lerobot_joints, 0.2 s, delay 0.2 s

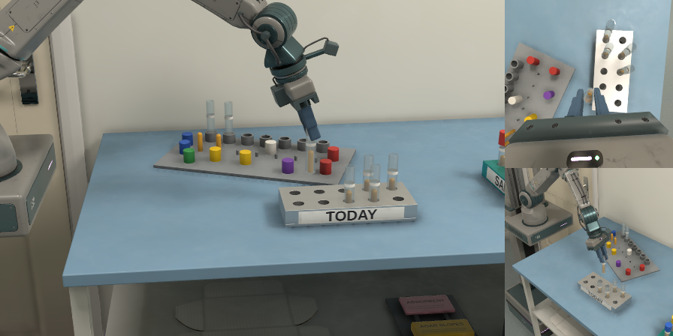R joints -10 41 -27 82 34 45 -37, 718 -55 999, 33 6 -94, 15 -99 -1, 19. Torso joints 532. Base. Camera 501 -1449 1492, 7 92 -38, 100 -8 -1
{"j1.pos": -10.1, "j2.pos": 41.2, "j3.pos": -26.5, "j4.pos": 82.0, "j5.pos": 33.6, "j6.pos": 44.9, "j7.pos": -37.1, "grip.pos": 17, "t1.pos": 531.8, "forward.pos": 0.0, "left.pos": 0.0, "turn_left.pos": 0.0}

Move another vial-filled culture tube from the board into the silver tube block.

{"j1.pos": -5.7, "j2.pos": 44.4, "j3.pos": -25.7, "j4.pos": 78.3, "j5.pos": 34.5, "j6.pos": 45.6, "j7.pos": -38.2, "grip.pos": 14, "t1.pos": 531.8, "forward.pos": 0.1, "left.pos": 0.0, "turn_left.pos": 0.0}
